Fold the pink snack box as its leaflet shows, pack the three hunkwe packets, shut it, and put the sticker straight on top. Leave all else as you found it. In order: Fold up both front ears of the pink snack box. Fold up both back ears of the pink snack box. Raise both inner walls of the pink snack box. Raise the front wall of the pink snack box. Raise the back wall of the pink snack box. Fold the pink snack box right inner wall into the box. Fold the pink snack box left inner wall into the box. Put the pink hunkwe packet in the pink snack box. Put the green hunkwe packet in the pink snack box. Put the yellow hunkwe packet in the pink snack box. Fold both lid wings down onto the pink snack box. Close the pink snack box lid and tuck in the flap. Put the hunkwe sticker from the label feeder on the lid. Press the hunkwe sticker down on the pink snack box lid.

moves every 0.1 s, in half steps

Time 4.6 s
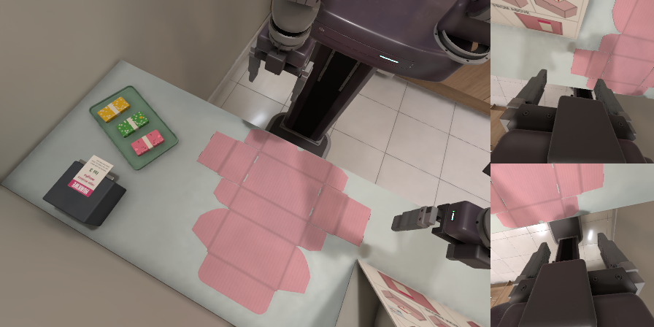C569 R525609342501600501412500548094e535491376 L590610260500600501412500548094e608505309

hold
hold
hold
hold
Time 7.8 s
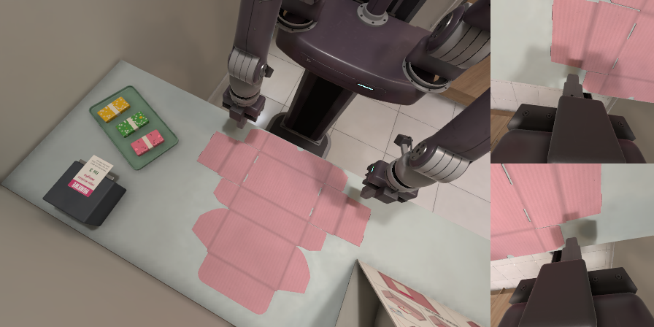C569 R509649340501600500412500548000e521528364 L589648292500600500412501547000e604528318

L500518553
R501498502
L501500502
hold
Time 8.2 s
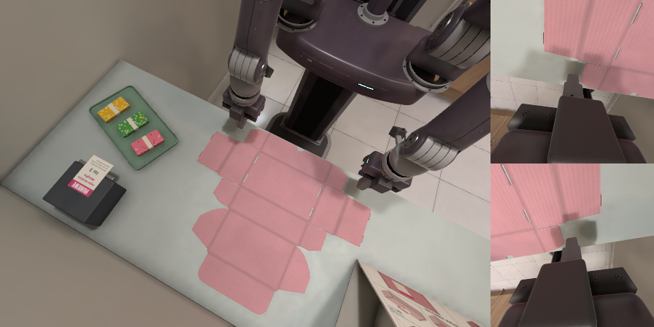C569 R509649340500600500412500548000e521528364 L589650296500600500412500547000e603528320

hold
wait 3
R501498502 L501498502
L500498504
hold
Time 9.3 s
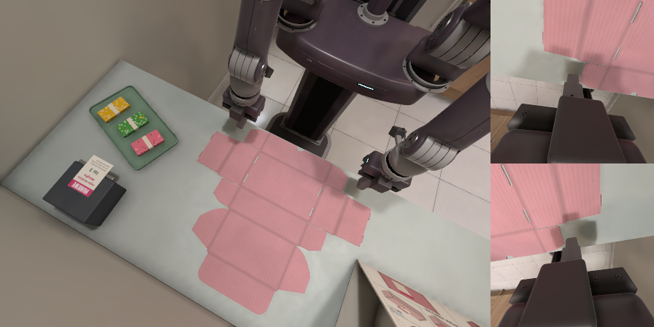C569 R509650340500600500412500548000e521529363 L589651297500600500412500547000e602529319

R502532499 L501534502
R502530499 L501530502
R503528501 L502528503
R504524502 L502524503
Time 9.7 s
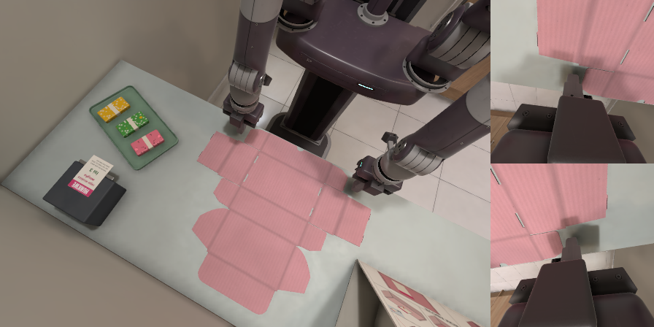C569 R509657340500600500412500548000e519534359 L589658297500600501412500547000e600534315

R503518501 L499518503
R503512501 L498512504
R508506498 L494506506
R513502495 L489504509
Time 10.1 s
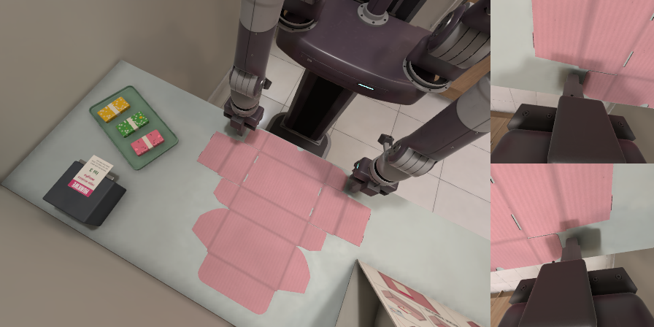C569 R509660339500600500412500548000e518536357 L589660297500600500412500547000e599536314

R516502491 L485502511
R514502492 L483502510
R512500493 L486502508
R511500496 L490502506
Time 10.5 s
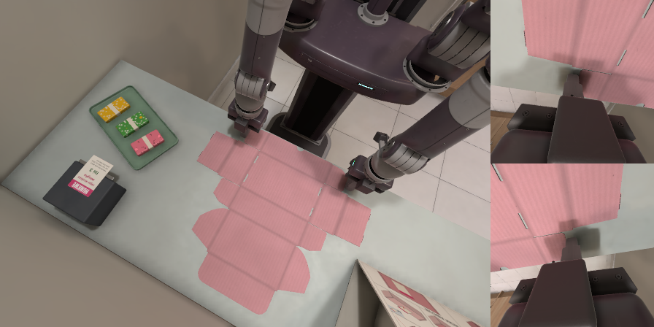C569 R512660338499600501412499547000e520536356 L587660299501600500412501547000e597536315

L494502506
hold
hold
R506496499 L496498505
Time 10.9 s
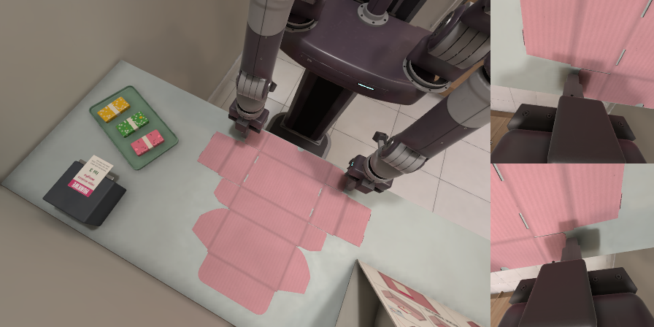C569 R512660338499600501412499548000e521536356 L586660299501600500412501547000e596536315

R506492499 L495492503
R508482498 L495484503
R510474497 L494476506
R511470496 L491470508
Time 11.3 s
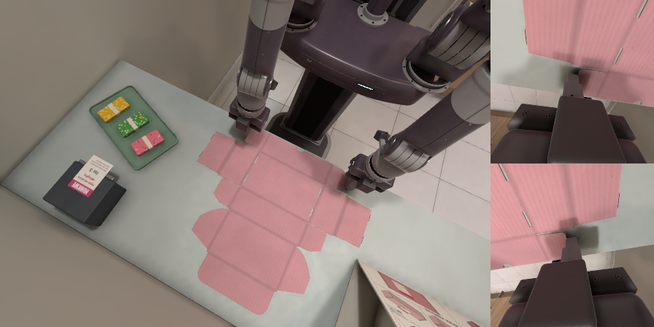C569 R513657337499600501412499548000e522534358 L586658299501600500412501547000e597534316

R513470495 L487468510
R517472493 L484470509
R517478493 L484476509
R508494498 L493494504
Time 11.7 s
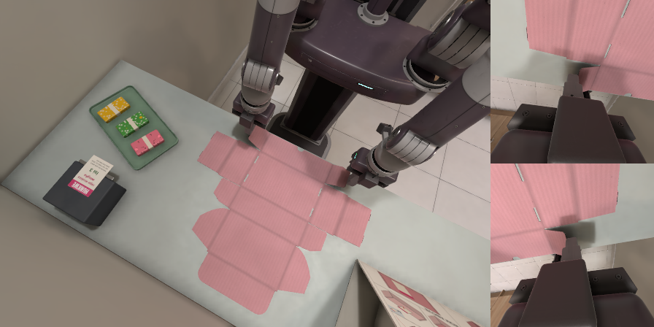C569 R515652337499600501412499548000e525529360 L584652300501600500412501547000e598529321

R498510501 L502510499
R493520504 L507520496
R493522504 L507522496
R492520507 L510520497
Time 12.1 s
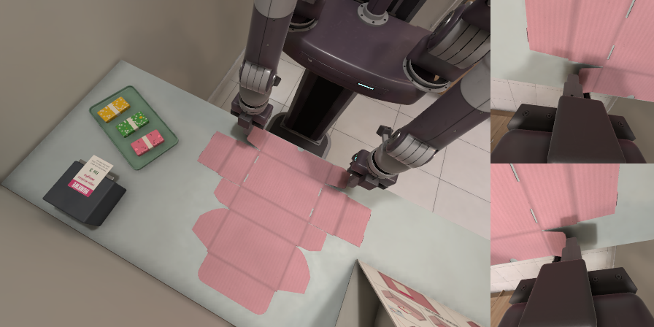C569 R513654337499600500412499548000e523531359 L585654299501600500412501547000e598531318

R491518508 L511518496
R492518507 L510516497
R494516506 L508516498
hold
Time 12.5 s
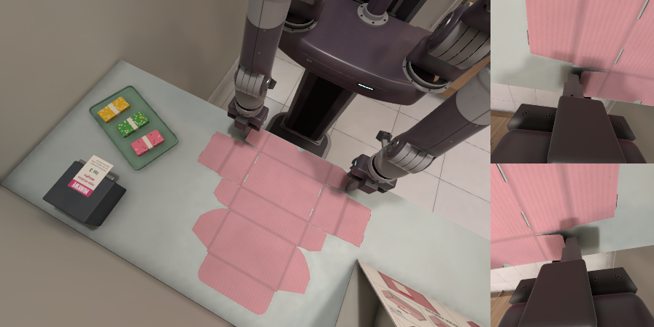C569 R512658338500600500412500548000e521534357 L587658298500600500412500547000e598534315

hold
hold
R504502500 L498502504
R508504498 L493502504
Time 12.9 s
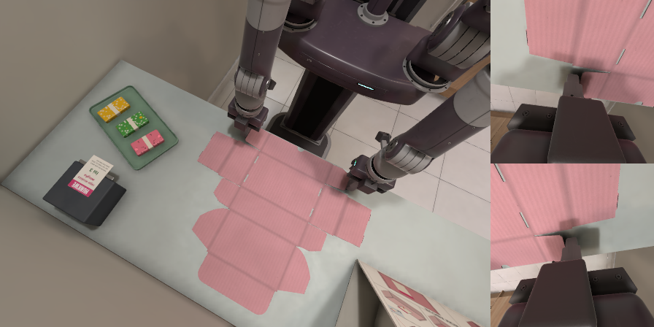C569 R512659338500600500412500548000e520535357 L587659298500600500412500547000e598535315

R511488496 L488488507
R515468494 L485470511
R520460491 L482462513
R525466488 L478466515
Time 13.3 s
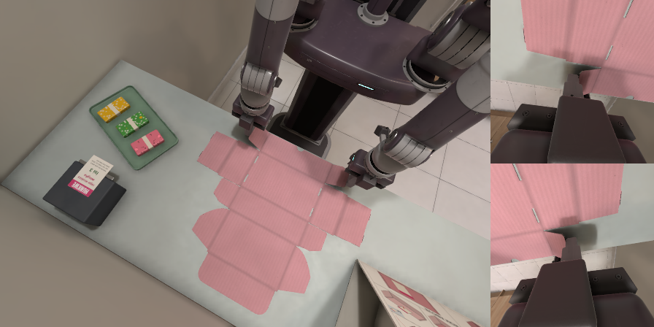C569 R515653336500600500412500548000e524531359 L583654300501600500412500547000e597531319

R529472486 L472472516
R532476484 L469476518
R535484480 L464482518
R538490481 L462488522
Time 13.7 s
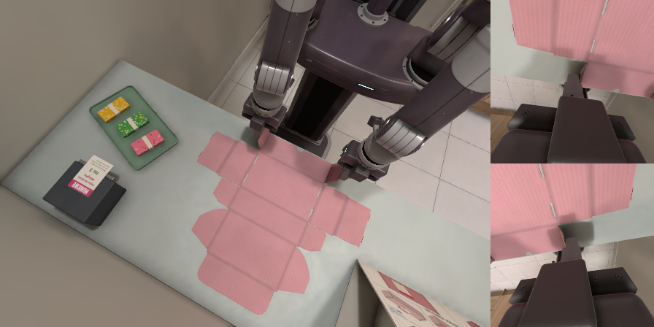C569 R522649332499600500412499548000e529528360 L577649303501600500412501547000e595528324

R539500480 L462500522
R538510481 L463510521
R536518482 L465518520
R532524484 L470522520
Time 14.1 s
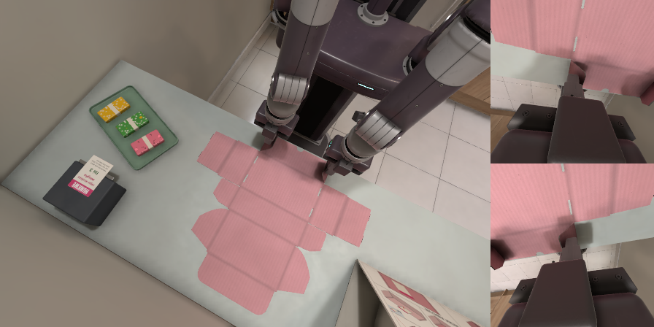C569 R529651328499600501412499548000e534530357 L569652308501600500412501547000e590530326

R525526488 L477526516
R518526492 L482528513
R514524497 L489526509
R509522500 L494520506
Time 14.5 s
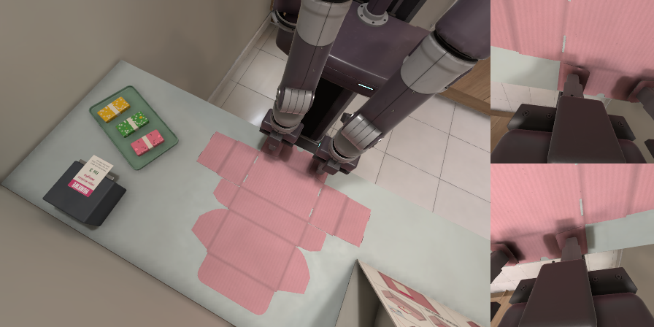C569 R533657327500600500412499548000e536535352 L566657309501600500412500547000e585535326

R504514500 L498512504
L501504502
R498486504 L506488499
R490470506 L511470496
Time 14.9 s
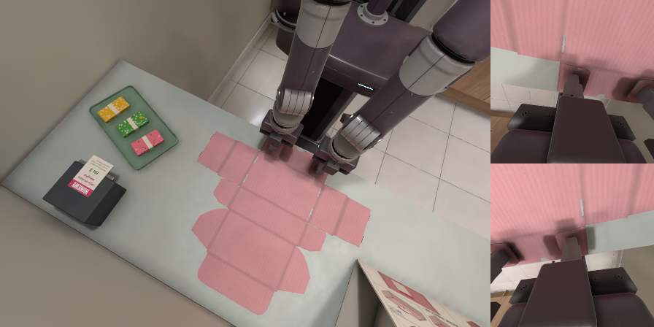C569 R532656327500600500412500548000e536535352 L566657309500600500412500547000e584535325

R479460512 L522460490
R470460520 L533460486
R459466525 L541466479
R451474523 L546474472
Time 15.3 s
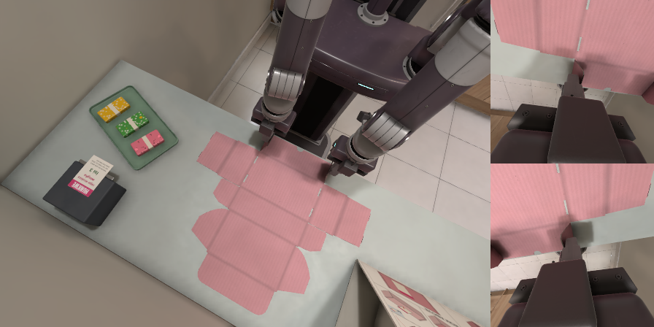C569 R525649331500600500412500548000e533529358 L573649306500600500412500547000e592529326

R441486510 L542486456
R432498490 L530496439
R427506465 L512506420
R424510447 L497512405
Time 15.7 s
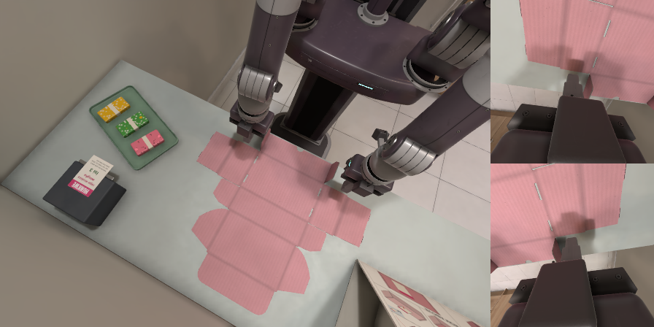C569 R513649328501600500412501548000e525530359 L578649294500600501412499547000e597530320

R427514433 L483514401
R431516427 L477514403
R434514425 L473514405
R437514425 L473514407
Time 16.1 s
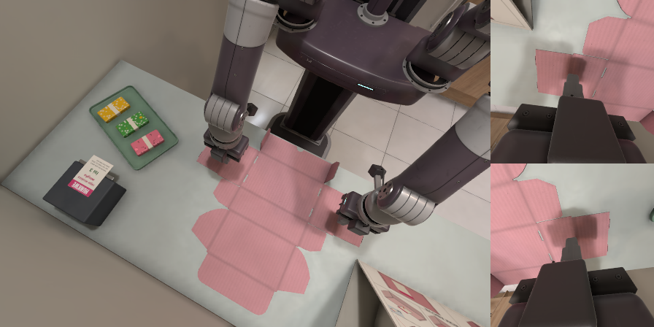C569 R497652311501600501412500547000e517539352 L572652272500600501412500547000e595539309

R444512433 L476512417
R453512446 L481510430
R467512461 L486512451
R479516475 L489516469
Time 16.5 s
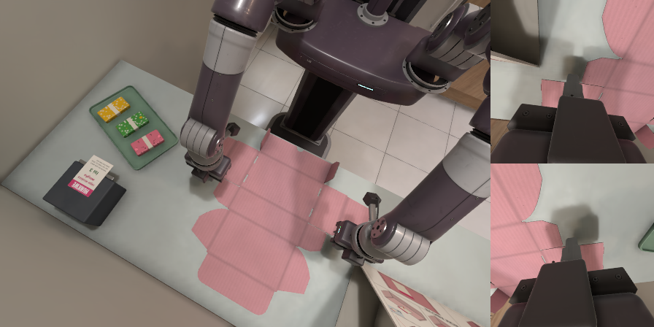C569 R488655301501600501412500547000e512549346 L569655258500600501412500547000e593549302

R490522487 L494522485
R497526495 L497526495
R502522499 L498524501
R504514500 L498514504
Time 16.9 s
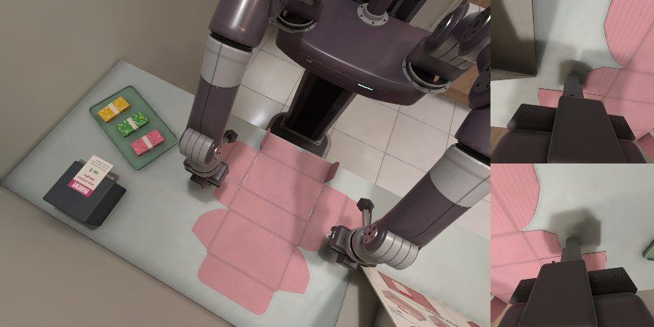C569 R488660300500600500412500547000e510554344 L568660257500600501412500547000e592554300

R510506497 L494506506
R515504494 L489502509
R517504493 L485502511
R517504493 L484502509
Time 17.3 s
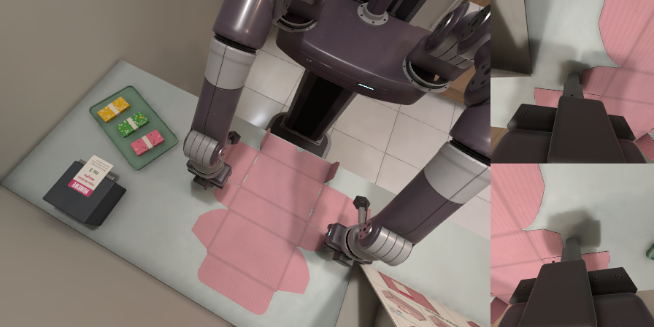C569 R489660299500600500412500547000e511554343 L566660258500600500412500547000e591554300

R517502493 L488502507
R515502494 L490502506
hold
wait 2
R504498495 L495498503
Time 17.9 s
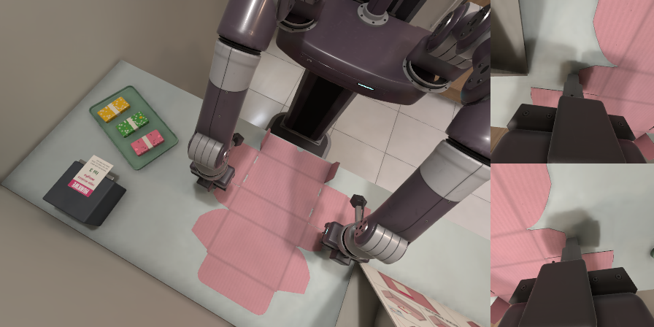C569 R491660298500600500412500547000e513554343 L565660259501600500412501547000e590554301

R503494494 L493492504
R506484494 L493484504
R510474497 L492474507
R514468497 L492468509
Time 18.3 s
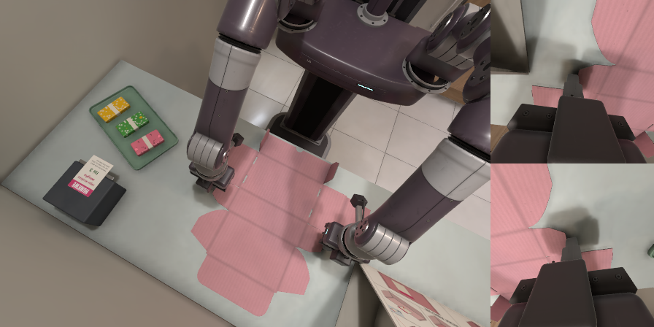C569 R491657297499600501412499547000e513553343 L564658259501600500412501547000e590552302

R515468494 L487468510
R518470492 L484472512
R518478492 L484478512
R510494497 L492494507
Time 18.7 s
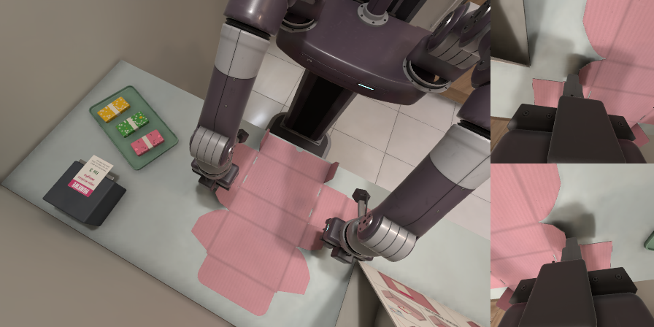C569 R493651296499600500412499547000e515549344 L562652260501600500412501547000e590549304

R499510503 L503510501
R494520506 L508520498
R494522506 L506522499
R494522506 L508520498
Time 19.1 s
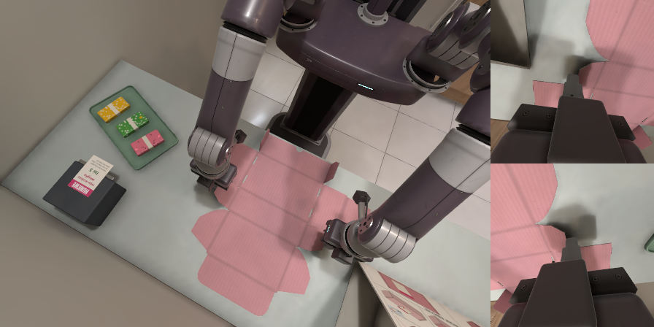C569 R492654297500600500412500547000e514551344 L563654259501600500412501547000e590550303

R492520507 L510518497
R492518507 L510518497
R494514506 L508516498
R498508504 L505508502
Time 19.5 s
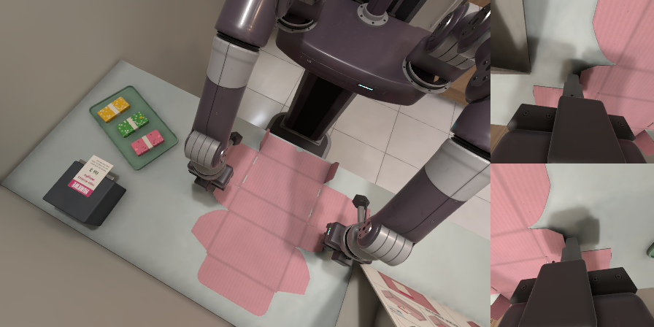C569 R490658298500600500412500547000e512553344 L565659258500600500412500547000e591553301

L504502502
hold
hold
R503502498 L496500500
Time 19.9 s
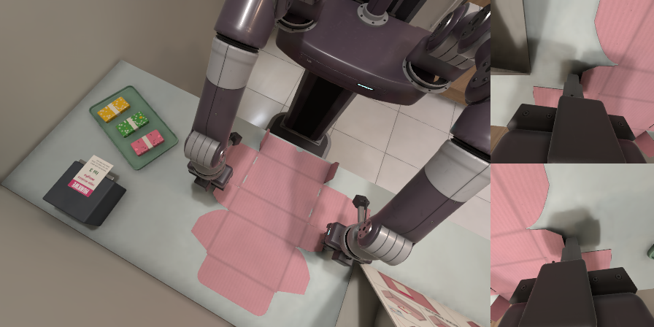C569 R490659298500600500412500547000e512554343 L565659258500600500412500547000e591553301

R507500492 L492500502
R511482491 L489484504
R516462491 L486466508
R523458492 L480460514
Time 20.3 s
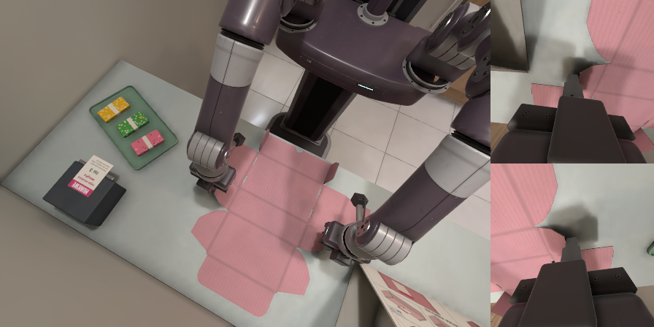C569 R492654296500600500412500547000e514552343 L562655259500600500412500547000e590552302

R526466490 L477464516
R529472486 L473472518
R531476485 L469476518
R536482482 L463484521
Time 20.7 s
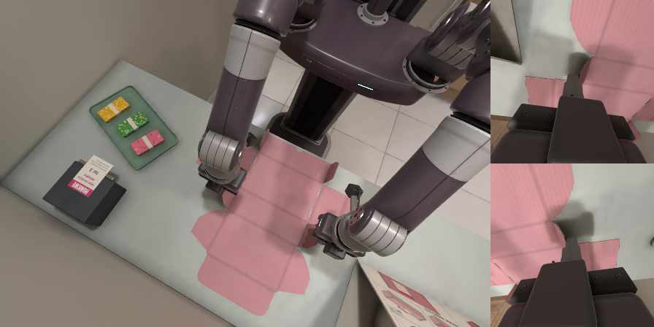C569 R498649293500600500412500547000e518549343 L556650262500600500412500547000e588548306

R539490480 L463490521
R539502480 L463500523
R537514484 L463510521
R535520485 L465520520
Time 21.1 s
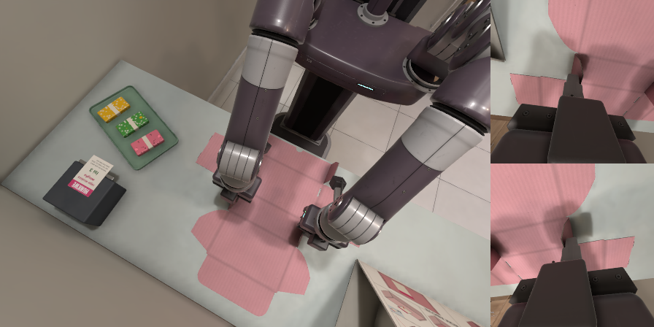C569 R506650288500600500412500547000e522550341 L549651267501600500412500547000e584549308

R532524484 L469524518
R527526487 L477526516
R520528491 L484526512
R514524497 L489526509
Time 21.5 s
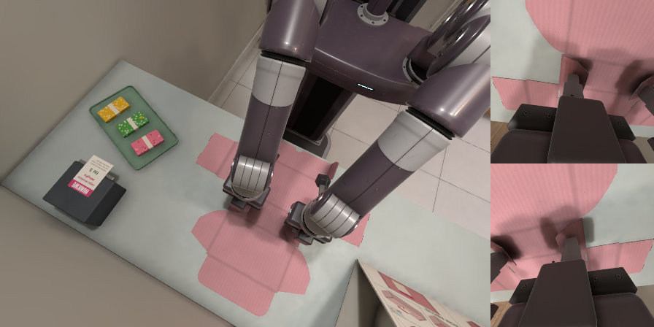C569 R511656286500600500412500547000e525554338 L544656269501600500412500547000e580553309

R509520500 L494522506
R503512501 L498512504
L501502502
R495486503 L506486499
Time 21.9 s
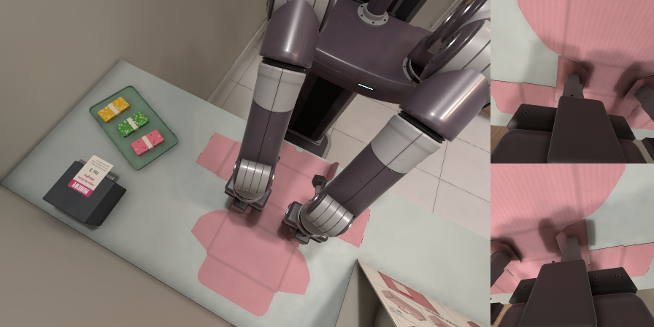C569 R512658286500600500412500547000e525556337 L543658269500600500412500547000e579556308

R490470506 L511470496
R479460512 L523460492
R471460521 L533458486
R459464525 L544464480
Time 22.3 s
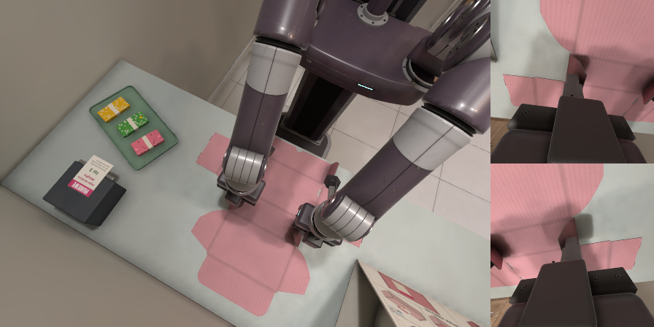C569 R507650288500600500412500547000e523551340 L548651267500600500412500547000e582550309

R452472529 L552472478
R451486544 L565486484
R449498561 L578500492
R449508580 L593508502
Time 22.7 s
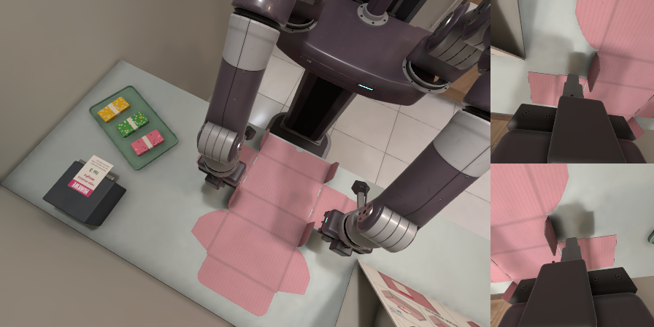C569 R496649298501600500412501547000e517546346 L563649263500600500412500547000e590545307

R448514591 L603512508
R449516596 L609516509
R449516596 L609516509
R451514588e460486532 L600516510e532494496
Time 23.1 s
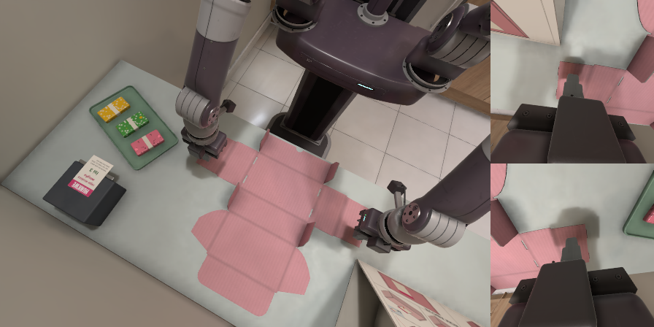C569 R485652317501600499412501547000e510542354 L585652265499600500412499547000e601541305

R458514579 L588514510
R468514557 L566514506
R481518539 L547518506
R491524521501498502500 L524522502
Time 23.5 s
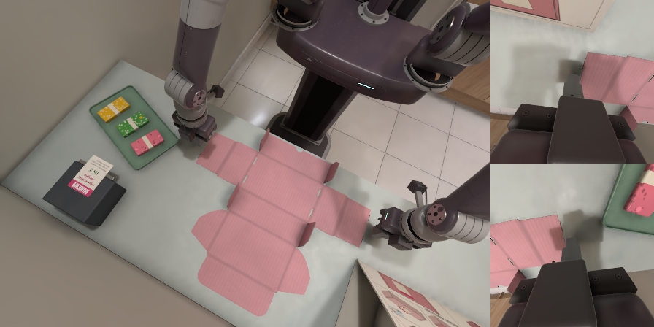C569 R479656328500600500412500547000e504541359 L597656266500600500412499547000e609541303

R498528508 L508528502
R501524502 L499524503
R503514501 L498516504
R508504498 L494504506
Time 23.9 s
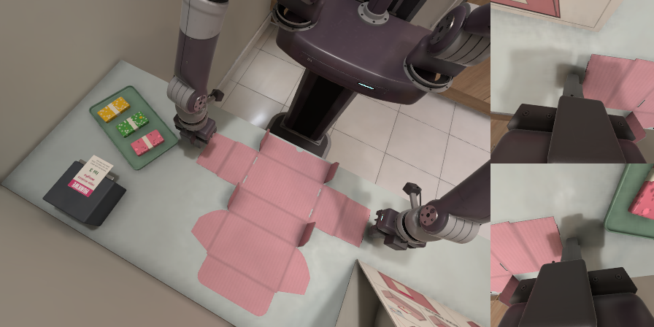C569 R479660328500600500412500547000e502544357 L597660266500600500412500547000e608544301

R514502497 L489502509
R517502493 L484502509
R517502493 L484502509
R514502492 L486502508
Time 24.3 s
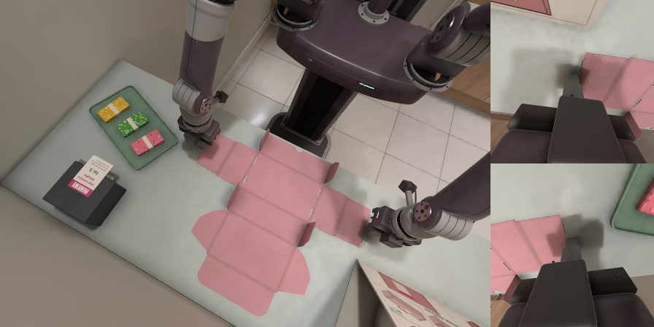C569 R481660327499600500412499547000e504544356 L595660268500600500412500547000e607544302

R511502496 L490502506
L491502505
hold
hold
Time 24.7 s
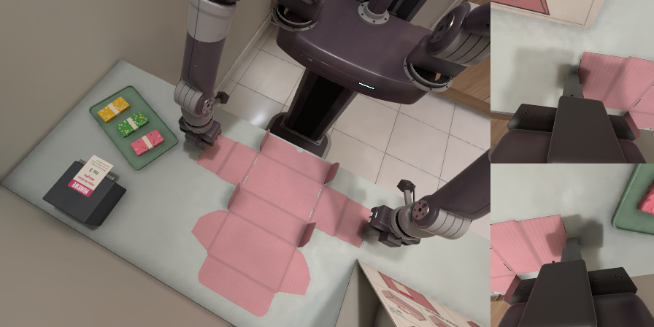C569 R482660327499600501412499547000e504544356 L595660268501600500412501547000e606544302

R507496496 L493496504
R507490496 L493490504
R510478497 L494478506
R512468498 L492468509
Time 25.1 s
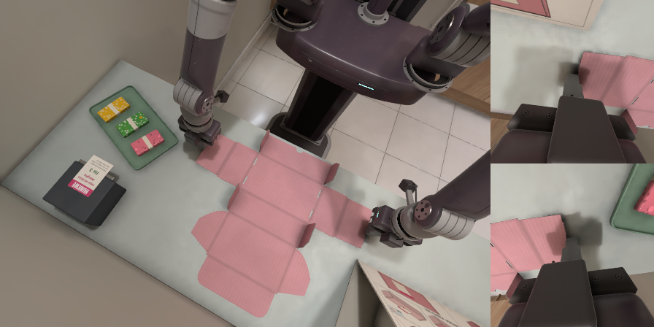C569 R482657326499600501412499547000e505542357 L594658268501600500412501547000e606542303

R516462496 L486462512
R519460494 L482460513
R523464492 L477462513
R524472489 L479472512
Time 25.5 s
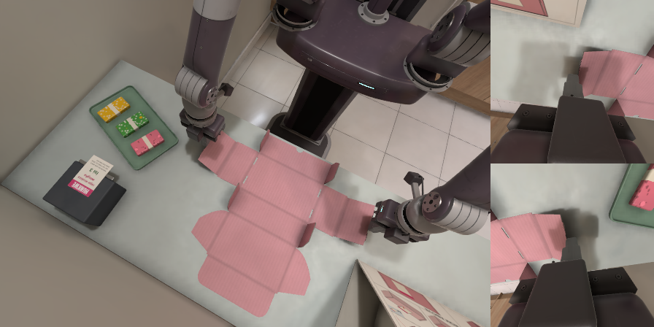C569 R485649325499600500412499547000e509537359 L591649269501600500412501547000e606537307

R511492496 L491494508
R498514504 L504516500
R491530508 L511528496
R491532508 L511530496
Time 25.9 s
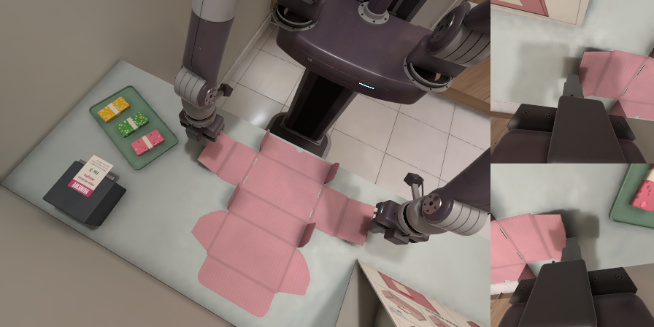C569 R483652326499600500412499547000e508537359 L593652269501600500412501547000e606538307

R491530508 L511528496
R491528508 L513528495
R492524507 L510526497
R496522505 L507522501
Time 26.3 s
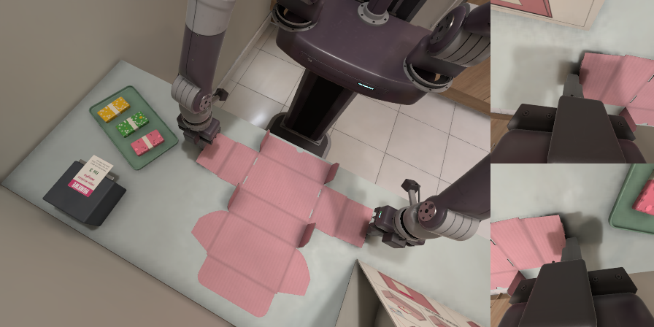C569 R481657327500600500412500547000e505541357 L595658267500600501412500547000e607542303

R498512504 L505512502
R499504503
hold
hold
R503494498 L497496502
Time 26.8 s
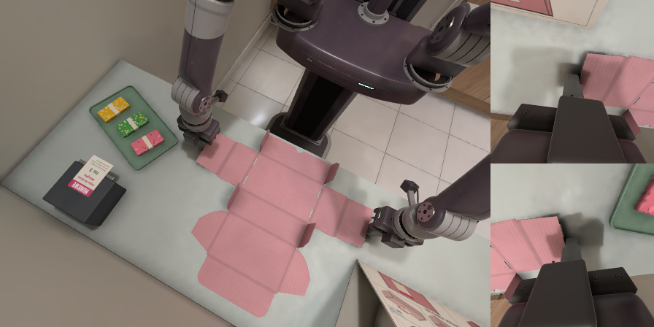C569 R481659327500600500412500547000e504543357 L595659267500600500412500547000e607543303

R505488497 L493490504
R510472494 L488472507
R518452492 L483452510
R531436485 L470434517
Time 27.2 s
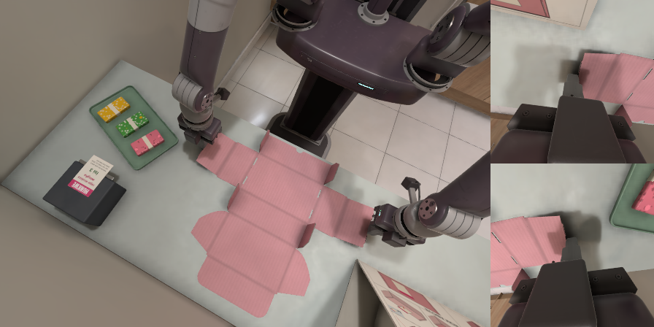C569 R483653326499600500412500547000e507539358 L593654268500600500412500547000e607539306

R542430481 L459428525500500500500
R551432473 L448430530
R559438471 L440438532
R565452468 L435452535
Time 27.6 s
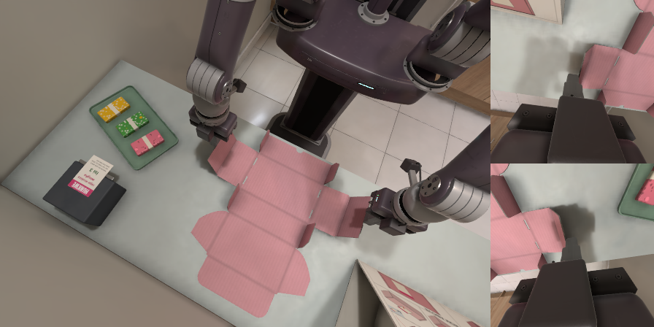C569 R493640321499600500412499547000e516530360 L583640274501600500412501547000e603530315

R567466464 L434466538
R569480463 L432482539
R567490464 L433492536
R547498478 L455498526
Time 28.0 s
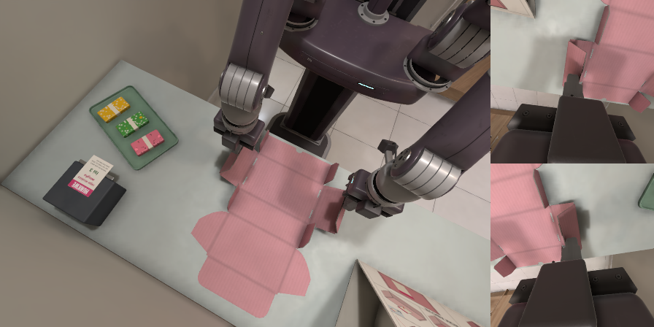C569 R507635313499600500412499547000e525528359 L569635281501600500412501547000e597529321

R517500493 L485500511
R475498517 L528500489
R441498534 L561500470
R427508541 L575508462
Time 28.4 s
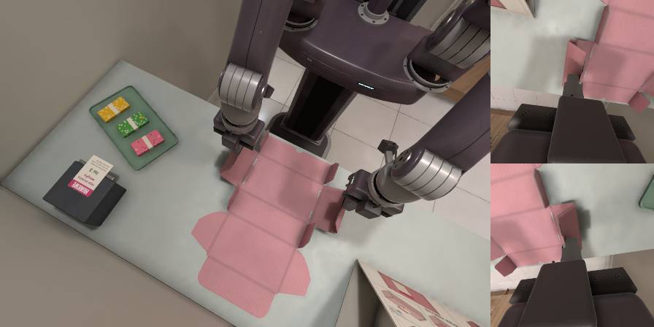C569 R505635314500600500412500547000e523528360 L570636280500600500412500547000e599528320

R429522540 L574522465
R434530538 L569530468
R441530534 L563530469
R452516529 L551514476
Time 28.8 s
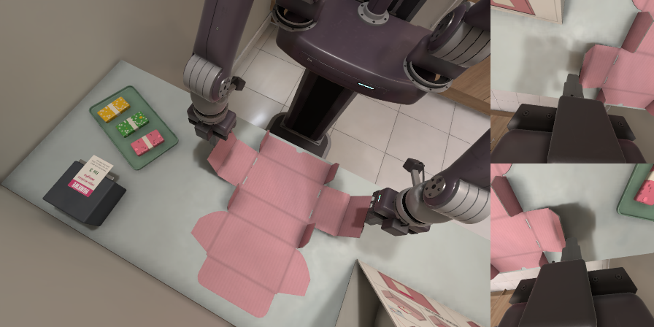C569 R490640322500600500412500547000e514531361 L586641272500600501412500547000e605531313

R466494521500498500500 L538496483499502498500
R485468511497488499500 L521476497499514498500
R501452502495476498540 L509466508498528501500
R514458497493472499540 L499462519500534500500
